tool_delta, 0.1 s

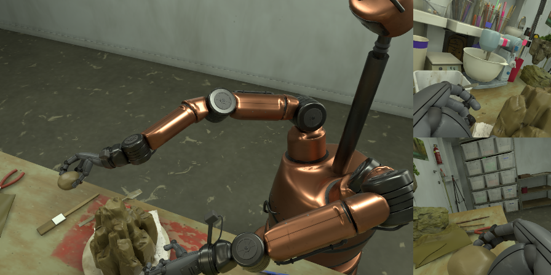R -410 781 693, -64 46 -62, -73 -10 68, 44, tips 11 8 105, 20 63 106, 6 66 105, -8 36 48. L -121 720 409, -69 42 59, 65 0 76, 26, tips 14 -13 90, 13 -66 91, 5 -37 62, -8 -34 55. Camera 1790, -1 67 74, 100 1 0

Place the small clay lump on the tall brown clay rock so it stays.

R529495478502503498485t501510500i499495499m500495499r500500500 L500500500500500500501t500501501i500500500m500501500r500500500
